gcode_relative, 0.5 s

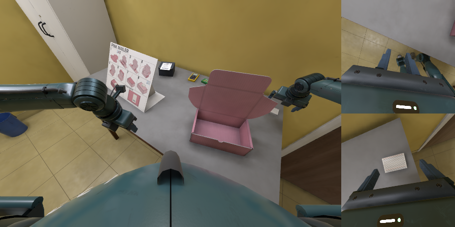R 559 -595 915, 36 -33 -87, -67 -74 1, 110. L 369 163 970, 24 -11 -97, -41 -91 1, 39. Base. Head 0 48. Camera 109 1 1340, 67 0 -74, 0 -100 0

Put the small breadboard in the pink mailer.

M100 (base) 1.0 0.1 1.2
